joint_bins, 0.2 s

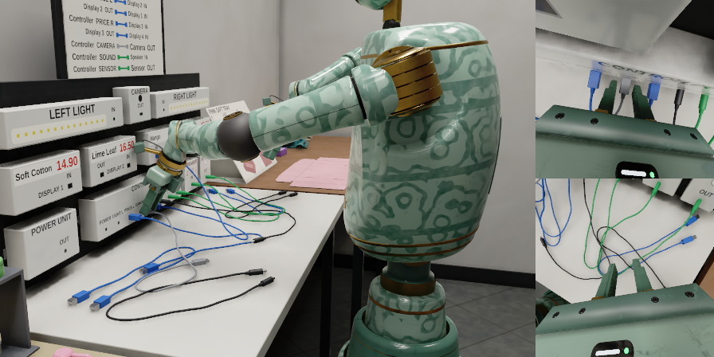R joints 33 105 -48 139 84 -42 28, 367 -343 157, 45 26 -85, 51 -86 1, 28. L joints 77 0 -83 58 68 -79 76, 634 -33 70, 48 -8 -87, -17 -99 0, 28. Torso joints 333. Base. Camera 198 1179 425, 11 -97 -22, -99 -11 0

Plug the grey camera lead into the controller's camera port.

128 128 128 128 128 128 128 64 128 128 128 129 128 127 128 64 128 128 128 128
